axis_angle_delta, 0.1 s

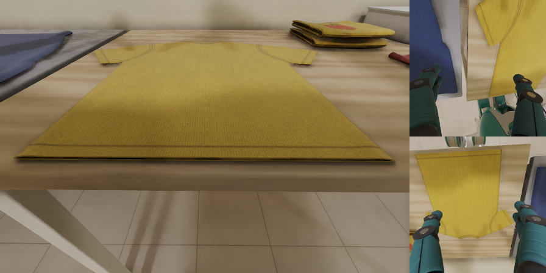R 434 69 995, 0 0 -100, 0 100 0, 126, tips 0 -75 146, 12 74 147, -12 74 147. L 498 274 905, -9 -26 -96, 3 -97 26, 126, tips 0 75 145, 12 -74 147, -12 -74 147. Base. Head 0 40. Camera 178 0 896, 76 0 -64, 0 -100 0

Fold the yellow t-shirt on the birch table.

right position: 0.0 0.0 0.0; rotation: 0.96 -0.27 -0.02 0.1
left position: 1.4 -1.7 0.3; rotation: 0.91 -0.18 -0.37 2.7
base: 0.0 0.0 0.0
